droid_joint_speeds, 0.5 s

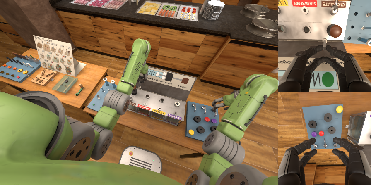R joints 24 -5 74 45 116 153 4, 494 -380 236, 0 0 -100, 4 100 0, 46, tips 18 -31 147, 18 31 146, -18 31 146, -18 -31 146. L joints -6 12 63 39 118 150 31, 581 150 247, 0 1 -100, 4 100 1, 3, tips 18 9 146, 18 -10 146, -18 -4 146, -18 6 146. Torso joints 778. Base. Camera 101 19 832, 52 16 -84, 28 -96 0

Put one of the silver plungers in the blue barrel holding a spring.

[0.00, 0.00, 0.00, 0.00, 0.00, 0.00, 0.00, 0.63, 0.000, 0.000, 0.000, 0.000, 0.000, 0.000, 0.000, 0.000, 0.000, 0.000, 0.000, 0.000, -0.53, 0.24, -0.25, -0.01, 0.04, -0.05, 0.57, 1.00, 0.000, 0.000, 0.001, 0.000, 0.000, 0.000, 0.000, 0.000, 0.000, 0.000, -0.001, 0.000, -0.001, 0.000, 0.000, 0.000]
